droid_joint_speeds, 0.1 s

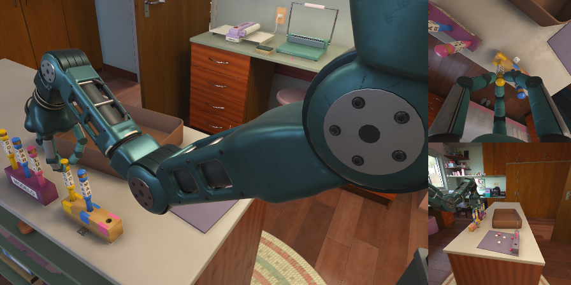R joints 23 43 80 10 -84 167, 609 -201 167, 0 0 -100, -99 13 0, 16, tips 0 -16 153, 15 9 153, -13 8 153. Torso joints 672. Base. Camera 158 244 614, 20 -80 -56, -96 -28 6

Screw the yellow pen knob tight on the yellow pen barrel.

[0.23, 0.21, -0.42, 1.24, -0.40, -1.79, 0.87, 0.000, -0.024, 0.001, 0.000, 0.000, 0.000, -0.010, 0.003, 0.005, 0.000, 0.000, 0.000, 0.00]
